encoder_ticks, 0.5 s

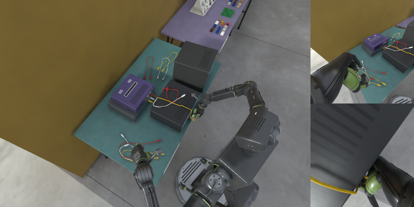R joints 61 55 -94 99 83 -50 122, 410 -169 34, -7 84 -54, 14 -53 -84, 0, tips 15 35 106, 19 56 109, 6 45 63, -11 43 55, -22 42 51. L joints 87 95 -58 119 106 -71 36, 377 334 419, 1 -42 -91, -100 0 -1, 11, tips 18 -28 106, 17 -66 108, 7 -43 74, -10 -40 66, -21 -40 59. Torso joints 453. Base. Camera 138 497 1391, 37 -36 -86, -70 -71 0
2740,2678,976,3180,2996,1480,3441,0,15,35,106,19,56,109,6,45,63,-11,43,55,-22,42,51,3033,3130,1390,3407,3258,1245,2460,11,18,-28,106,17,-66,108,7,-43,74,-10,-40,66,-21,-40,59,453,0,0,2048

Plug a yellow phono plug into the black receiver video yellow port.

2761,2630,984,3121,3047,1406,3483,0,19,55,94,23,37,95,6,45,63,-11,43,55,-22,42,51,3032,3128,1389,3405,3257,1245,2460,11,18,-28,106,17,-66,107,7,-43,74,-10,-40,66,-22,-40,59,453,0,0,2048
